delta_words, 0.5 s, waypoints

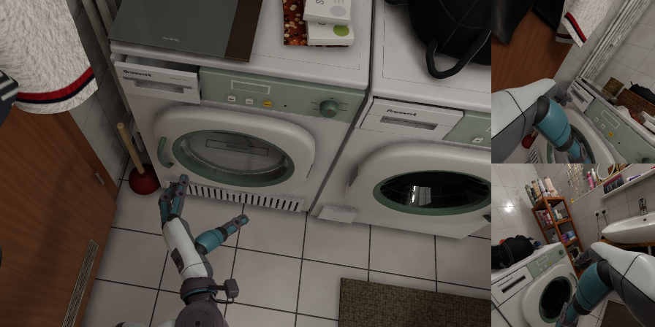R 385 792 24, 0 54 84, 97 -22 14, 119, tips 21 -14 152, 30 130 154, 6 130 155. L -46 811 297, 42 38 82, 85 14 -50, 119, tips 21 14 152, 30 -130 154, 6 -130 154. Camera 1626, 3 90 43, 100 -3 0

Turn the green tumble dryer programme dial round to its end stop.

R right 3 down 41 away 1 tipaway 0t500500500i500500500m500500500 L right 3 down 42 away 2 tipaway 1t500500500i500500500m500500500
